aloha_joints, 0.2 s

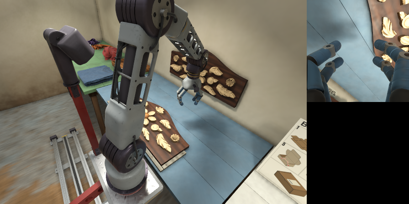R joints -12 12 115 0 54 -137, 741 94 193, -1 0 -100, -86 52 1, 60, tips 18 -38 146, 18 38 147, -18 38 146, -18 -38 146. Torso joints 348. Base. Camera 203 -312 669, 47 64 -60, 81 -58 1
[-0.208, 0.202, 2.007, 0.005, 0.938, -2.392, 0.47, 0.018, -0.038, 0.146, 0.018, 0.038, 0.147, -0.018, 0.038, 0.146, -0.018, -0.038, 0.146, 0.348, 0.000, 0.000, 0.000]

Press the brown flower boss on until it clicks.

done
